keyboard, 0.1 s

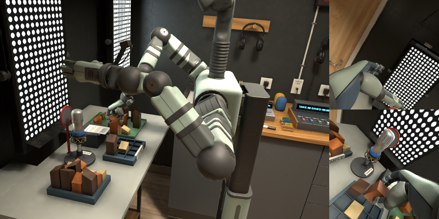R -190 544 1117, 3 99 -10, -97 5 22, 33, tips 13 16 104, 20 62 105, 5 62 105, -8 36 47. L -223 195 776, -36 9 93, 93 4 36, 81, tips 13 10 103, 18 -89 104, 3 -89 105, -11 -90 102. Base. Camera 710, 3 38 92, 100 -7 0

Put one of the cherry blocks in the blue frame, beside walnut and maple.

R> f14 x14
